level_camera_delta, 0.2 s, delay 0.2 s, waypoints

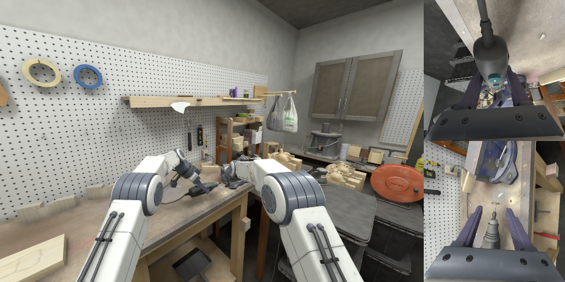R 66 404 732, -16 62 77, 37 76 -54, 50. L -40 428 690, 47 81 35, -58 -2 82, 43. Camera 506, 0 25 97, 100 0 0

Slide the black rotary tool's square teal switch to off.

R502500500500500500500 L498498498500500500490
